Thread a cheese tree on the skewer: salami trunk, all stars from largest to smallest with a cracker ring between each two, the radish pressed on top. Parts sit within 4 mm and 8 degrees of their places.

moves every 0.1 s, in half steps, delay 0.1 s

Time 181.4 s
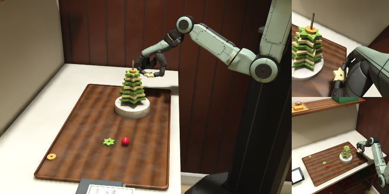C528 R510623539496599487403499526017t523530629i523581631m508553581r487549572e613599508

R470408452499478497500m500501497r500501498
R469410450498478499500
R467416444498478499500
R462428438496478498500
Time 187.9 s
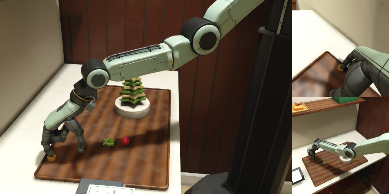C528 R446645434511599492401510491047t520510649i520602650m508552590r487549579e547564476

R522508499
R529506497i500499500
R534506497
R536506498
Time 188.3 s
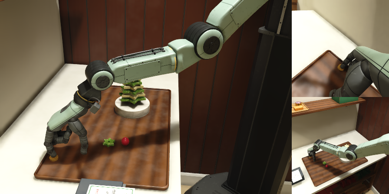C528 R450646433510599492401509491048t520510649i519603650m508552590r487549579e553570478

R536506498i500498500
R533506499i500497500
R529502497
R512484498501502498500i500497501
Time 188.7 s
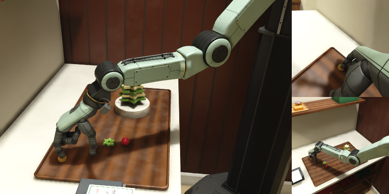C528 R457646433510599492401509491048t519510649i519602650m508552590r487549579e560576479

R490468498501502503500
R462480497500500509500i500500501
R446506499498500514500i500501500
R456516501499500513500
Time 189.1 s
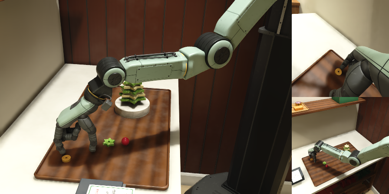C528 R454642432507599492400506492047t519510649i519600651m508552590r487549579e558575478

R477514499499498506500i500501499
R494508499
hold
hold
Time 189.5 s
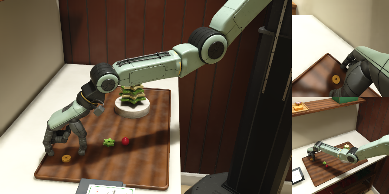C528 R447644432501600492400501491047t519510649i519601650m508552590r487549579e554571477

R500500500
hold
hold
R500502500t500502497i500496494
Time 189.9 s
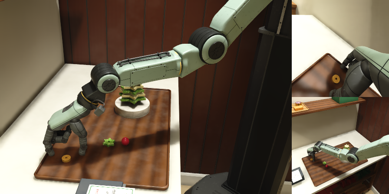C528 R448645432501600492400500491047t519510649i519602650m508552590r487549579e554571477

R500504500t501507490i501493488
R499504502t502510483i502491484
R497504501t502509484i502492487
R498504499t502508490i502491493
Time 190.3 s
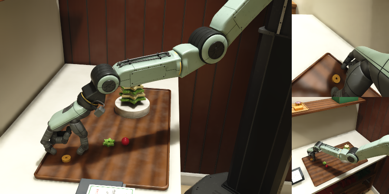C528 R447645432501600492400500491032t521520635i521591635m508552590r487549579e554571477

R500504500t501505496i501497497
R500506500i500497499
R499506502i500498500
R499504502
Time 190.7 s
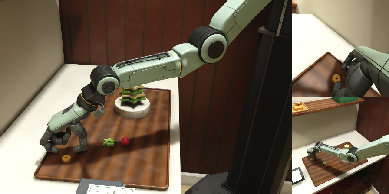C528 R447647432501600492400500491024t522526629i522586630m508552590r487549579e553570477

R500504500t500501500i500499500
R500504500t500503499i501498499m500500499r500500499
R500504500t500502500i500500499m499500500r500499500
R497504501i500501500
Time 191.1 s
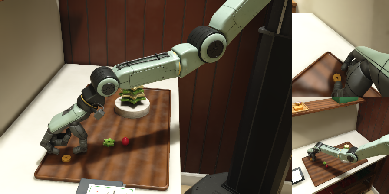C528 R447647432501600492400500491021t522527629i523584630m508552590r487549579e553570477

R497506501r500500501
R500514500i500500501
R502524501m501500500
R500526500
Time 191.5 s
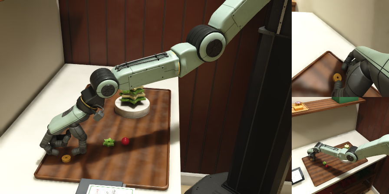C528 R447650432501600492400500491020t523529629i523584631m507552590r487548580e552569477

R500522500
R500512500
hold
hold
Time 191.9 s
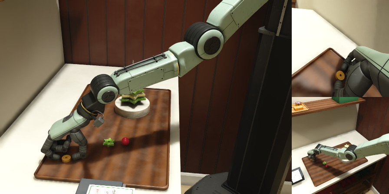C528 R447654432501600491400500492020t523529629i523583630m508552590r487549580e550567476

R502506501500500500500t500502500i500499500
Rt499505500i500495500
R502506501
Rt500504500i501495500
R500506500i500496500
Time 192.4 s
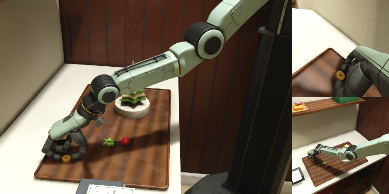C528 R447654432501600491400500492015t522532629i523579630m508552590r487549580e550567476

Ri500496500
Rt500503500i500496500
Rt500504500i500496500
Rt500499500i500500501
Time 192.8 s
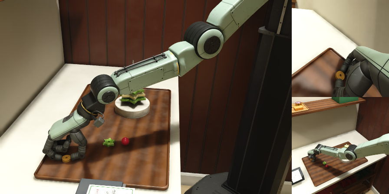C528 R447654432501600491400500492011t522534628i524576630m508552590r487549580e550567476

R503504499t500500499i500499500m500500498r500500498
R503494499m500500497r500500497
R504478502t500502500m500500497r500500497
R505458509m500500497r500500498
